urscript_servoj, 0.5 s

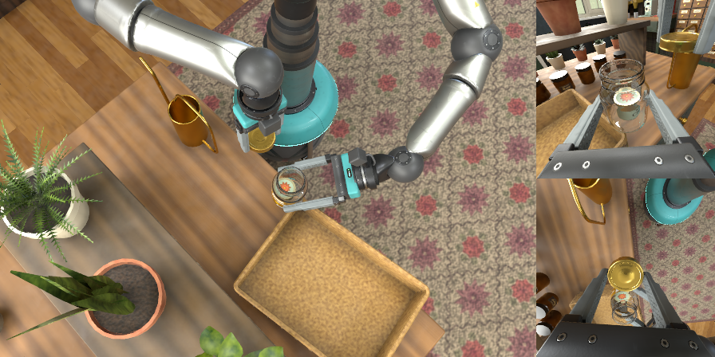R joints 102 34 -95 100 -81 89 -145, 410 -81 205, 1 0 -100, -52 85 0, 58. L joints 58 36 -73 76 139 -44 95, 491 -29 134, 12 -94 -31, -99 -13 -1, 68. Torso joints 188. Camera 735 -73 985, -30 1 -95, 0 100 1
servoj([1.7726, 0.5852, -1.6562, 1.7505, -1.4091, 1.5594, -2.5337]) # right
rq_move(70) # right
servoj([1.0204, 0.6293, -1.2798, 1.3266, 2.4335, -0.7711, 1.6635]) # left
rq_move(37) # left
set_torso([0.188])

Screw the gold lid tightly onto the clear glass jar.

servoj([1.8409, 0.3016, -1.6379, 1.2597, -1.3424, 1.6571, -2.6330]) # right
rq_move(100) # right
servoj([1.0194, 0.6303, -1.2787, 1.3275, 2.4345, -0.7713, 1.6621]) # left
rq_move(68) # left
